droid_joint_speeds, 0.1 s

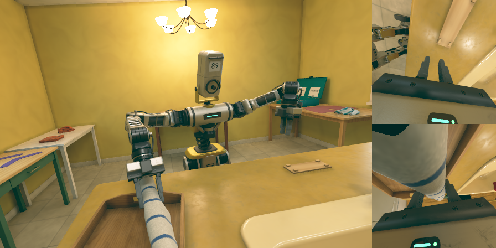R joints 109 55 -113 64 -79 53 1, 637 -435 124, 58 4 -81, -9 100 -2, 48. L joints 125 53 -109 100 116 -90 134, 435 234 177, 2 -13 -99, 100 -2 2, 22. Torso joints 401. Base. Camera 1116 -434 453, -94 25 -22, 27 96 -9

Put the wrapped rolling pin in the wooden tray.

[-0.17, -0.37, -0.02, -1.03, -0.01, 0.20, 0.45, 0.65, 0.20, 0.29, -0.04, 0.32, -0.12, -0.35, 0.16, 0.80, 0.000, 0.000, 0.000, 0.00]
